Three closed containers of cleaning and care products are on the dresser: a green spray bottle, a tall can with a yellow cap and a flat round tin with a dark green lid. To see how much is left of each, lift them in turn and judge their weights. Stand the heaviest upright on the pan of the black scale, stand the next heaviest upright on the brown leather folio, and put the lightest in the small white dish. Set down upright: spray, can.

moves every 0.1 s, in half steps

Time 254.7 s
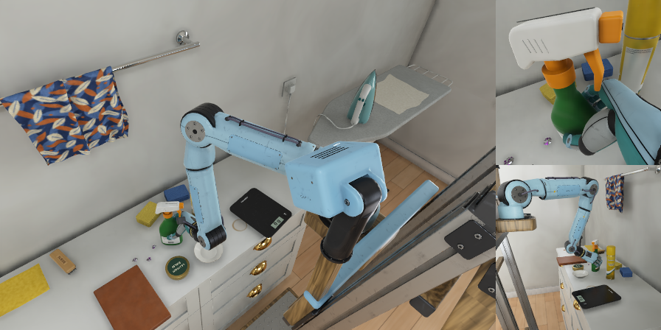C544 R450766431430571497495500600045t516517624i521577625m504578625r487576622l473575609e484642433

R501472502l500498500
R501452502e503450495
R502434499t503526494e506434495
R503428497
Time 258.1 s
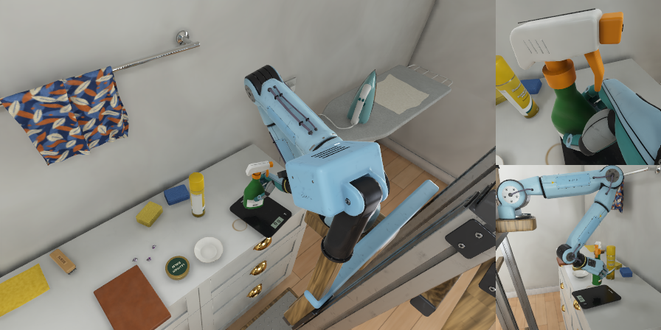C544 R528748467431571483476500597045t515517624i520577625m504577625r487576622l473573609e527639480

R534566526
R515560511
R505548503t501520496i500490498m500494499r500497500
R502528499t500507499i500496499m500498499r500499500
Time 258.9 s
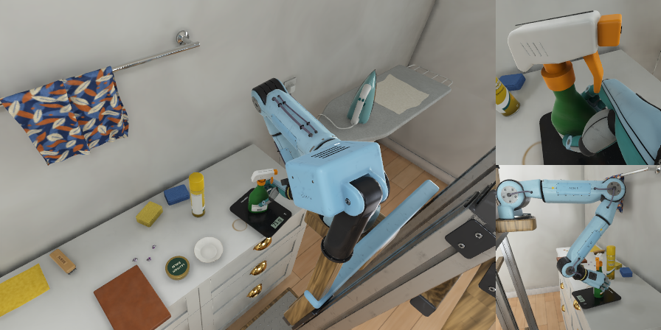C544 R533761470431571486480500598049t515515624i520578625m504579625r487577622l473574609e532651484

Rt501498500i500503500m500503500r500503500l500504500
Rt500493500i500506500m500506500r500507500l500509500
Rt500492500i500506500m500507500r500508500l501510500
Rt500495500m500504500
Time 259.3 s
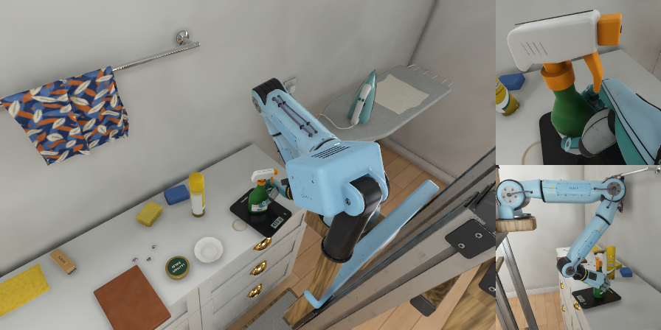C544 R533761470431571486480500598060t515509625i520584625m504584625r487583622l473583609e532651484

Rt500499500r501503500
Rl499502500
Rl499502500
R499498498i501500500l499502500
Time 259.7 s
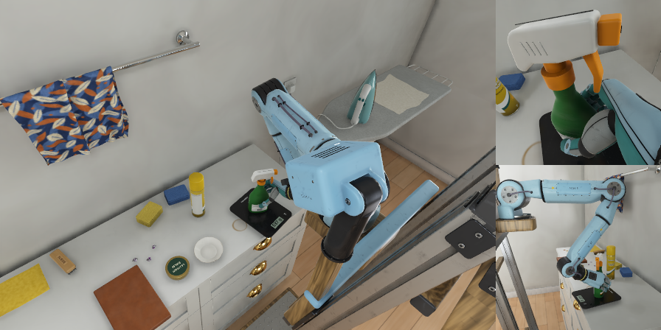C544 R533761470431571486480500598063t515508624i520585625m504586625r488586622l473587609e532651484

hold
hold
hold
R518486500t500498500i500502500m500502500r500502500l501500500e504496502
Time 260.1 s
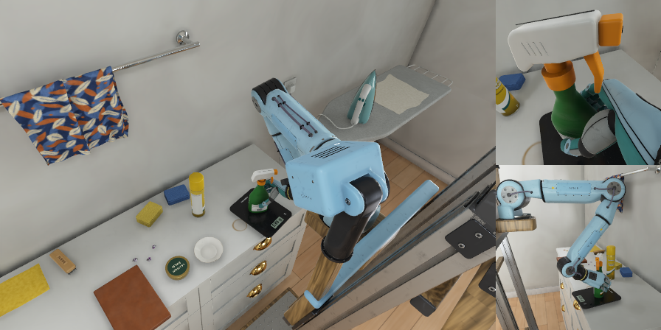C544 R533761470431571486480500598063t515508625i521585625m504586625r488586622l472588609e532651484

R538470505e514486507
R567450512t500495500i500506500m500505500r500505500l500505499e530476514
R585436518t500498500i500502500m500502500r500502500l500503500e552458525
R593420527t500496500i500504500m500504500r500504500l500504499e581428532
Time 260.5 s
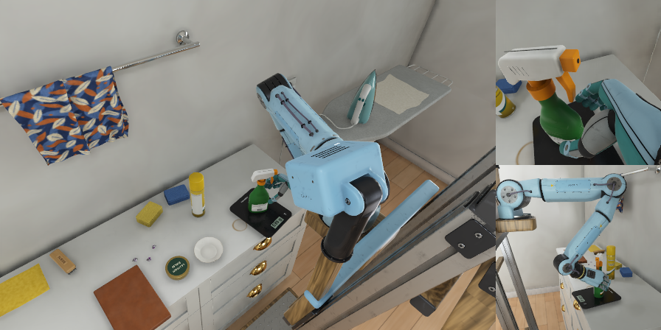C544 R543753473431571486480500598070t515504625i521589625m504590625r488590622l473591608e536647486

R589408536t500494500i500506500m500506500r500506500l500505498e590408527
R573394548500502500500t500491500i500509500m500509500r500509500l500508497
R557388557t500491500i500509500m500509500r500509500l499507497
R539380563500504500500e518360475
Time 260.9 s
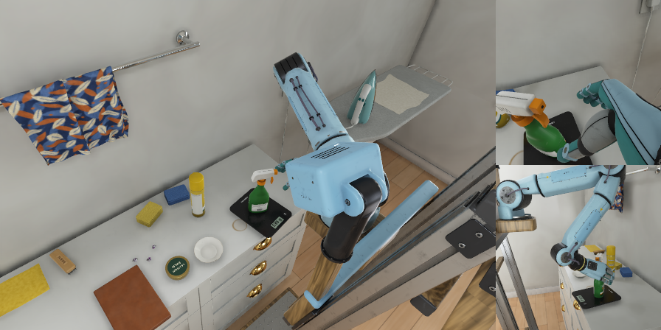C544 R554737481431571487481500598092t515494625i522600626m504600625r488600622l472599605e547630489

R525378565500504500500e504360461
R501376564500504500500l500501499e484356443
R475380557502504499500e470358426
R439392542502506499500e453366412
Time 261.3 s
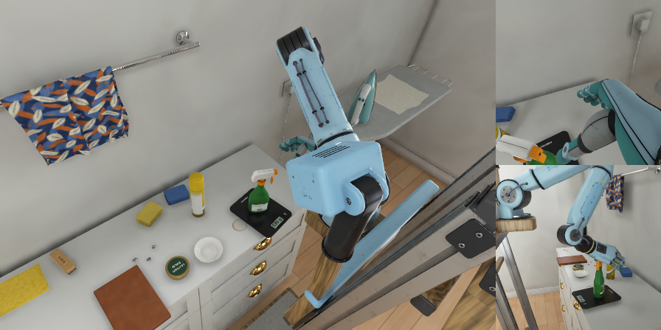C544 R554718491431571488483500599094t515493624i521601626m504601625r488601622l473598606e546607481

R409408525502506499500e439380400
R384430507500506500500e429402398
R370450493e425422399
R362464484500504500500e426436400
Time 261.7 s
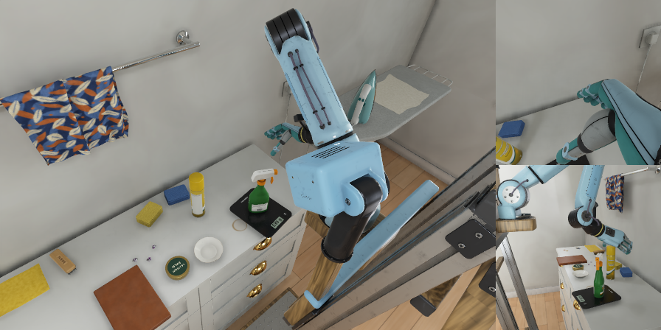C544 R536707493431572490486500599094t515493624i521601626m504601625r488602622l473597606e536590465

R362474477500504500500e427450402
R361482472502504499500e428460404
R361492467502504499500e429474408
R365510459502504499500e424494417
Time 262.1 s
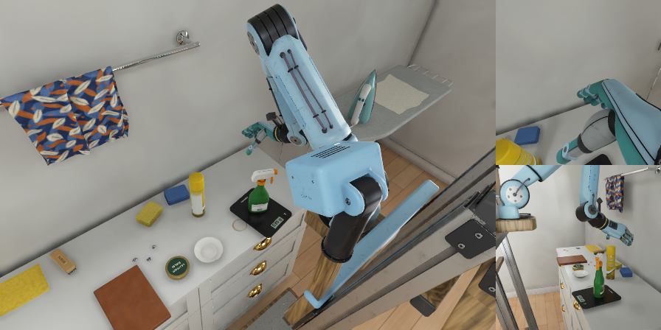C544 R514704489431572492489500599094t515493624i521601626m504601625r488602622l473597606e524583449

R374530451500506500500t500501500i500499500m500499500r500499500l499503499e419516430
R390556443t500503501i499498501e407546444
R408576436500506500500t500510502i499495501m500497500r500498500l500501499e406572458
R433596431t500501500i500499500m501500500e403596474
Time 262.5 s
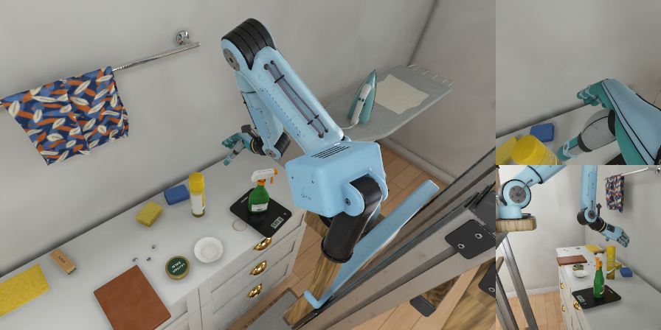C544 R496713480431572494491500600085t515499626i521597626m504599625r488600622l472599605e510588439

R456608428502504499500t500505501i500498500m500498500r500498500l500499500e408614485
R474612431502504499500t500494499i500503499m500499500r500500499e417624493
R486606436500504500500t500498500i500501500m500499500r500499500e428620494
R495588450500504500500t500505500i500498500m500498500
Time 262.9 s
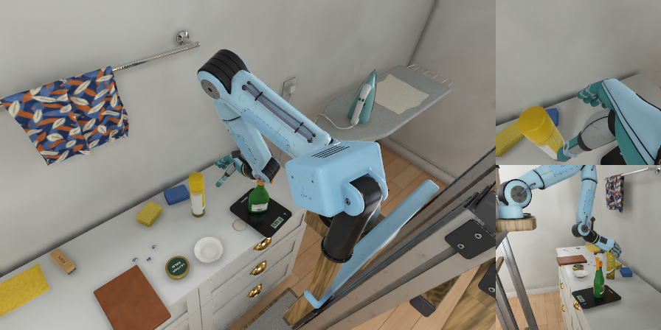C544 R491731470431572496493500600088t515496625i521599626m504598625r488599622l472598605e496607437

R499566462t500497499i500500499m500499500
R501538476t500498499i500500499
Rt500504500i500497500m500498500
Rt500499499i500500501m500501500
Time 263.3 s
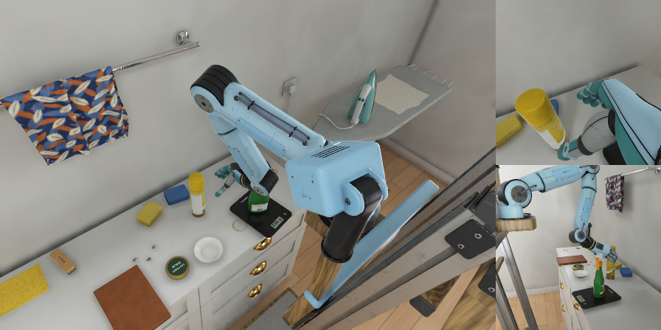C544 R491738466431572496494500600082t515499625i521596626m504596625r488598622l472598605e492617437

Rt500499499i500501500m500501500
hold
hold
R489506496500506500500t500501500i500499500m500499500r500498500l500499501
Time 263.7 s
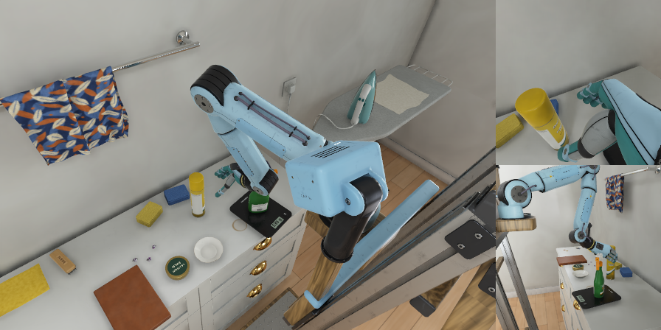C544 R491738466431573496494500600087t515496624i521598625m504598625r488598622l472598605e492617437

R475516492500512500500t500503500m500498500r500499500l500497502
R457528489500520500500t500502500m500499500r500497500
R449534488500522500500t500507501i500497500m500498500r500495500l500496502
R443538490500518500500t500502500i500499500r499500500l501500500
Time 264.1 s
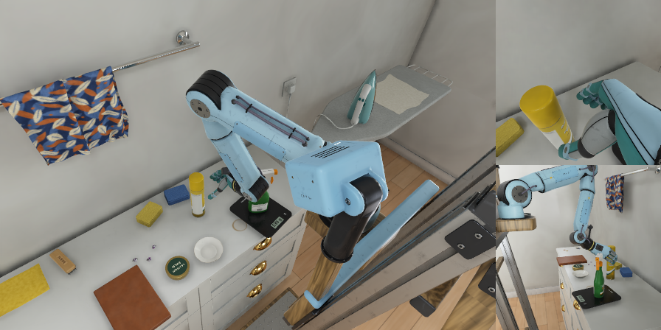C544 R484742465431572503504500600080t515501625i521595626m504596625r488594622l472595607e489618433

R442538493t500504500i500497500m500495500r500498500l500498501e478522467
R443538497i500496500m500495500r500496500l500497501
R446536500t500504500m500495500r500496500l500496502
R452532501i500496500m500495500r500496500l500497501
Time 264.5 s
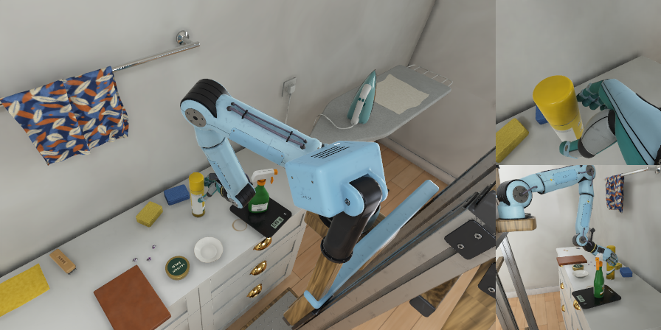C544 R475749465431572505507500600071t515505624i521591626m504590625r488591622l472592608e486622429

R460526502i500496500r500497500
R476516502t500505500i500498500m500499500
Rt500501500m500499500
Rt500502500i500499500
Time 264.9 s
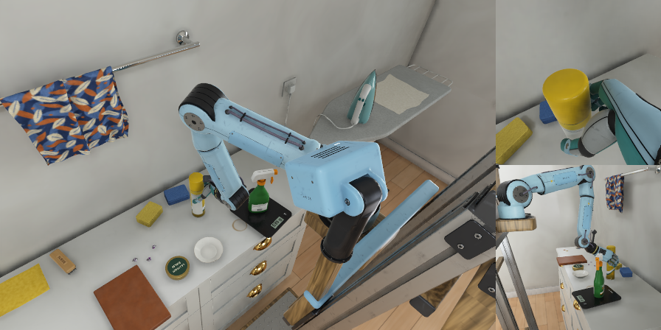C544 R471752465431572505507500600065t515508624i521588626m504587625r488588622l473588610e485625428

Rm500498500r500499500l500501500
R502498499t500504500i500496500m500495500r500496500l500498500
Rt500504500i500496500m500495500r500495500
Rt500504500i500496500m500495500r500495500l500497500
Rt500504500i500495500m500495500r500495500l500497499
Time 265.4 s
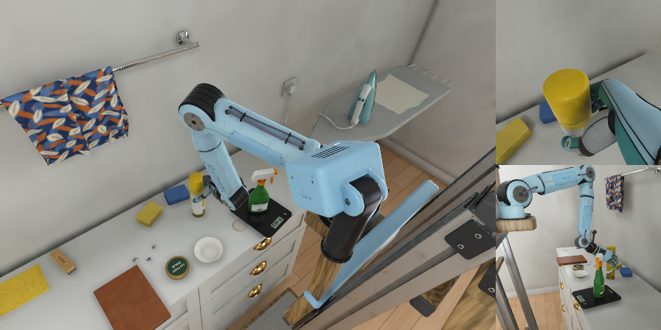C544 R471752465431573505507500600056t515512624i521584626m504582625r488583622l473585610e485625428

Rt500504500m500500499r500495500l500497500
Rt500499500i500495500m500501500r500495500l500497500
Rt500502500i500499500m500498500r500496500l500495500
Rt500511499i500494500m500495500
Rt501520497i500491499m500494499
